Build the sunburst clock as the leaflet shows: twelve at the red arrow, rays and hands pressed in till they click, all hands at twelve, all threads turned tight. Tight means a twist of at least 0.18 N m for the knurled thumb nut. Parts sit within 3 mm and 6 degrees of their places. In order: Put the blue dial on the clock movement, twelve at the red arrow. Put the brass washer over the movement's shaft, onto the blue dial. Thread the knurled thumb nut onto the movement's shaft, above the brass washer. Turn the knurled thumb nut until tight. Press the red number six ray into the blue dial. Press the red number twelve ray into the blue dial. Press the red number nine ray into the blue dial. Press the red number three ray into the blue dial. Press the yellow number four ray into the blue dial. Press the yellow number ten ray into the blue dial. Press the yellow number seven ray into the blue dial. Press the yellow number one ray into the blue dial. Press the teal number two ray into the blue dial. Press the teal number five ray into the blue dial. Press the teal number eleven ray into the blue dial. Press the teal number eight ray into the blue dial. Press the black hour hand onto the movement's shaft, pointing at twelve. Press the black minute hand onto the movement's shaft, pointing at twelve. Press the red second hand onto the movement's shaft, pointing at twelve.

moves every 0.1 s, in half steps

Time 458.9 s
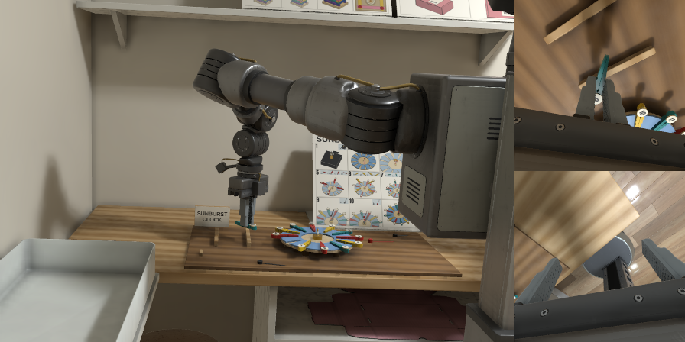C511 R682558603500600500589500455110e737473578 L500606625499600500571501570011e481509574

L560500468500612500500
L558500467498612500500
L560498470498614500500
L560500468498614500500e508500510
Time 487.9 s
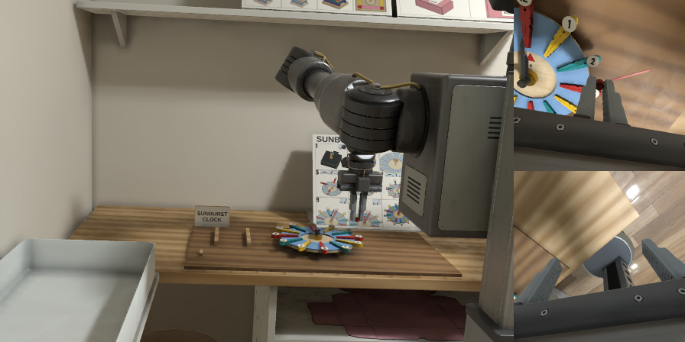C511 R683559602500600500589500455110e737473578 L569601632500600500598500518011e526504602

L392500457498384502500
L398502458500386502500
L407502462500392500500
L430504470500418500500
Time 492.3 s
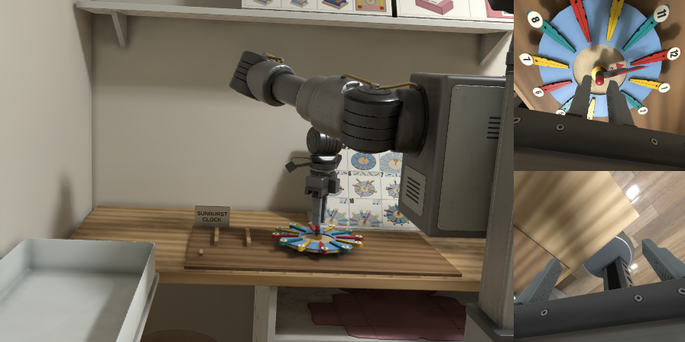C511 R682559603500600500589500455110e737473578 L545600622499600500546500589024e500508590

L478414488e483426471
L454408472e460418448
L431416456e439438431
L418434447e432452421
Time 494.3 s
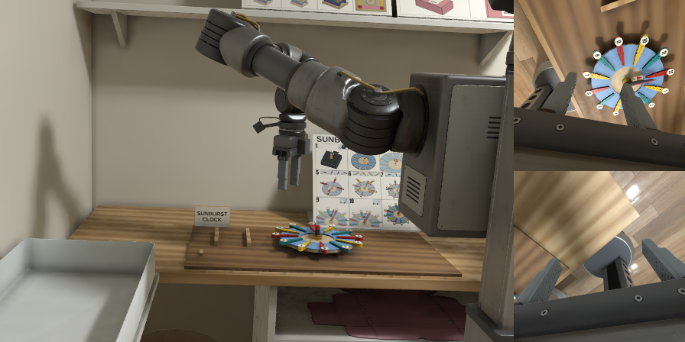C511 R682558603500600500589500455110e737473578 L523575608499600500546500589060e482488567

done
